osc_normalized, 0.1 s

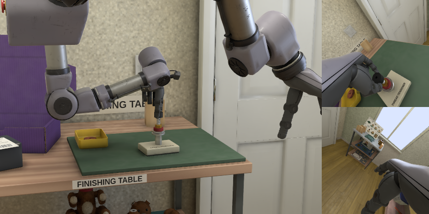R 487 -386 271, 0 0 -100, 100 0 0, 96, tips 15 -12 123, 26 105 124, 5 106 125, -16 106 122, -40 102 103. L 391 390 151, 0 2 -100, -31 -95 -2, 13, tips 15 -27 124, 22 -67 125, 5 -44 72, -11 -40 64, -27 -38 58. Base. Camera -78 -1260 524, 27 94 -20, 96 -28 0

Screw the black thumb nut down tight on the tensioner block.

[0.000, 0.000, 0.000, 0.000, 0.000, 0.000, -1.00, 0.000, 0.000, 0.000, 0.000, 0.000, 0.000, 0.000, 0.000, 0.000, 0.000, 0.000, 0.000, 0.000, 0.000, 0.000, 0.004, 0.002, 0.001, -0.002, -0.003, -0.310, 1.00, 0.000, 0.000, 0.000, 0.000, 0.000, 0.000, 0.000, 0.000, -0.011, 0.000, 0.000, -0.011, 0.000, 0.000, 0.000, 0.000, 0.000, 0.000]
